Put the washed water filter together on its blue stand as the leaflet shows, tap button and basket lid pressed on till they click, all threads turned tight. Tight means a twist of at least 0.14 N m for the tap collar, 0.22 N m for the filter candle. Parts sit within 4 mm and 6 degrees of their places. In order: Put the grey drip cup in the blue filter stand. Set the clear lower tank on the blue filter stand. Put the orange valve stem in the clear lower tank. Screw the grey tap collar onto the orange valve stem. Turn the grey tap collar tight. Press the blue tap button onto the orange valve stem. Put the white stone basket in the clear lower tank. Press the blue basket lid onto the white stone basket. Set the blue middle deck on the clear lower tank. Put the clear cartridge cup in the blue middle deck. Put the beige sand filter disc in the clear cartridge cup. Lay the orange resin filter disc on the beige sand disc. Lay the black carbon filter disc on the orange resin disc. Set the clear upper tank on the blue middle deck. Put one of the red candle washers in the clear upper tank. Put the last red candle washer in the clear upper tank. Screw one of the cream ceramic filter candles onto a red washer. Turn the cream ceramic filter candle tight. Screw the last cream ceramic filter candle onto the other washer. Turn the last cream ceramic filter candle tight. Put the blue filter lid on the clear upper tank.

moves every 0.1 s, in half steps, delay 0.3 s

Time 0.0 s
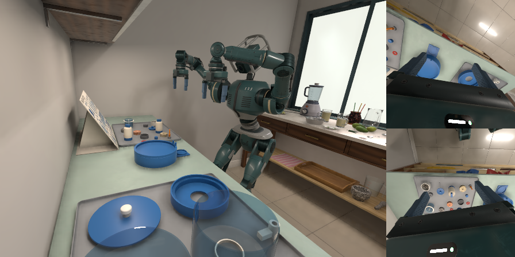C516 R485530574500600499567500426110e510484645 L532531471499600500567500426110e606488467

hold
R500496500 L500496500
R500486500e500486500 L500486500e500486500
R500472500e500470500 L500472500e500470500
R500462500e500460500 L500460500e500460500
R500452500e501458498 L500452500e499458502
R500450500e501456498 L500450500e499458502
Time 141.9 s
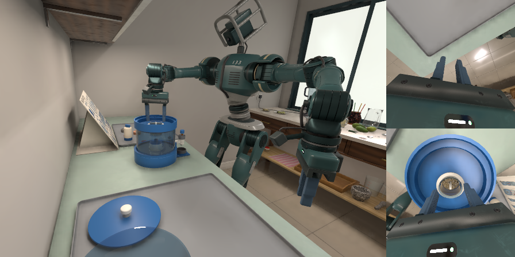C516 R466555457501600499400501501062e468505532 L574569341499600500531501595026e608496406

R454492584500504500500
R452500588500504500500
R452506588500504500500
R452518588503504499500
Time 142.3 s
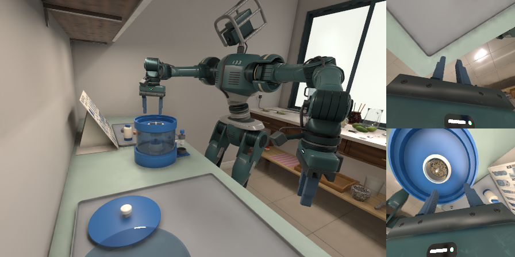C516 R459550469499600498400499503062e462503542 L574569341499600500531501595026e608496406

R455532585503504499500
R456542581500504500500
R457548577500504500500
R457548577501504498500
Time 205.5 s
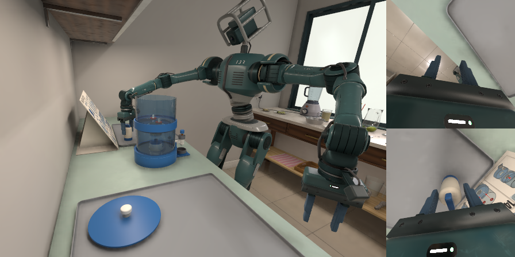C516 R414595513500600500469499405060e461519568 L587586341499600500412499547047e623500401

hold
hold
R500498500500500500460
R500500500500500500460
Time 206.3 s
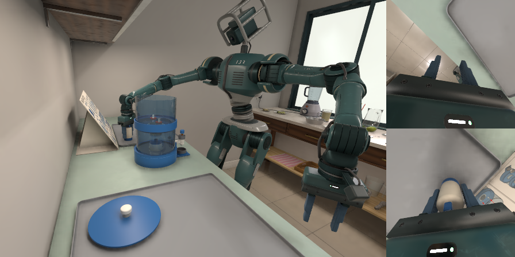C516 R414598513499600500469499405047e462520567 L587586341498600500412499547047e623500401

R500500500500500500490
hold
hold
hold
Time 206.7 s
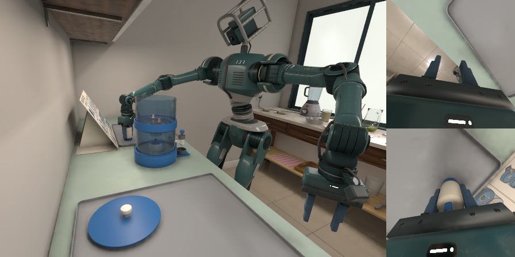C516 R414598513499600500469499405045e462520567 L587586341498600500412499547047e623500401

hold
R500478500
R500452500
R500426500
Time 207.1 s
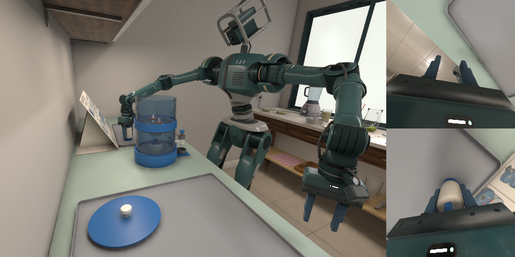C516 R414598513499600500469499405045e462520567 L587586341498600500412499547047e623500401

R503410499
R509400491500504500500e490450518
R521398479500508500500
R532406467501512498500
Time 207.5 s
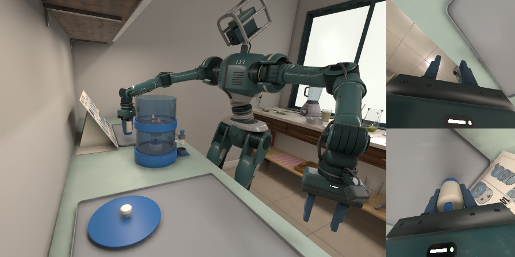C516 R414584513499600499469499405045e460514571 L587586341498600500412499547047e623500401

R542410457499516497500
R547414453500518500500
R547414453500518500500
R547414453500518500500
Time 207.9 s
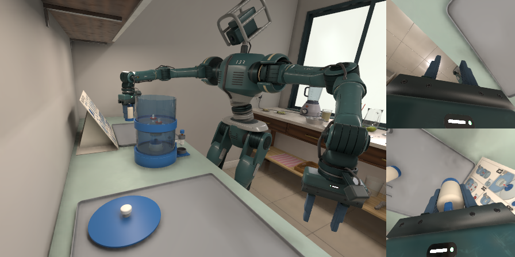C516 R420565507499600499462499408045e459506572 L587586341498600500412499547047e623500401

R547414453500518500500
R545414452500518500500
R547414453501518498500
R547416453501518498500
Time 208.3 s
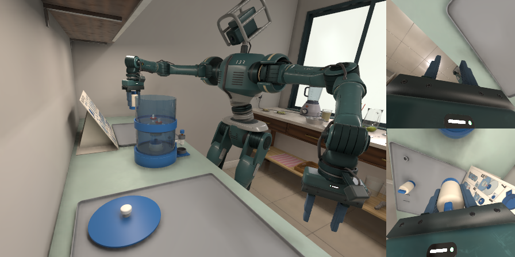C516 R431543496499600499447499415045e458497566 L587586341499600500412499547047e623500401

R548420451498520499500
R558450441500524500500
R568484430500526500500
R569498429500526500500
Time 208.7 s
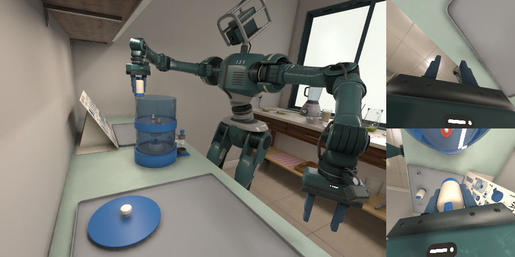C516 R441527486500600500437499422045e459491559 L587586341499600500412499547047e623500401

R564500435500526500500
R549508452500520500500
R534520468497514501500
R517542482
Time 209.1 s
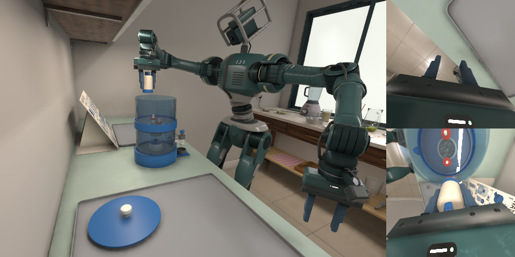C516 R455522471500600500423500436045e462487546 L587586341499600500412499547047e623500401

R506562494500502500500
R500566500
R500562500
R500548500
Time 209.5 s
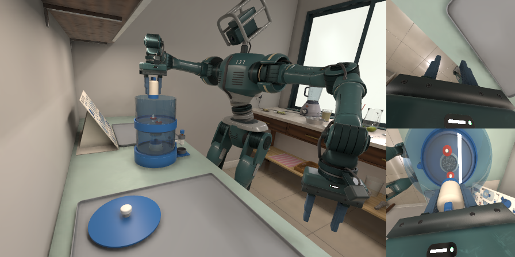C516 R462531465499600499417499444045e464491539 L587586341498600500412499547047e623500401

R500532500
R500518500
R500510500
hold
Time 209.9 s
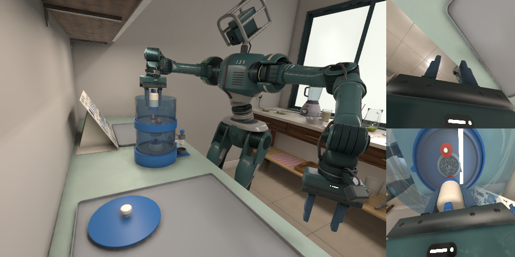C516 R462542465500600499417499444045e463495540 L587586341498600500412499547047e623500401

hold
hold
hold
R500500500
